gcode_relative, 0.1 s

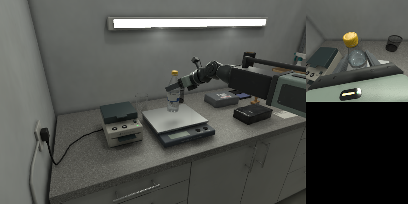R 226 -848 210, 32 -80 -50, -93 -37 0, 60. Camera 672 -39 531, -35 -85 -40, -92 38 0

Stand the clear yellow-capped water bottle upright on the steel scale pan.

G91 G1 X1.2 Y3.9 Z0.5 A0.0 B0.0 C0.2 S50.4
